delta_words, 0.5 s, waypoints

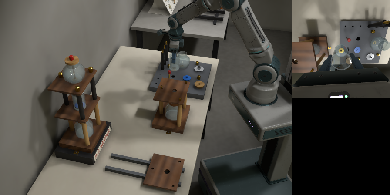R 135 1100 1654, 0 100 1, 20 -1 98, 57. Base. Camera 1325, -1 64 77, 100 2 0

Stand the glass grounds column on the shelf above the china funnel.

R left 11 up 67 near 196 ccw 5 close 10 B500500500
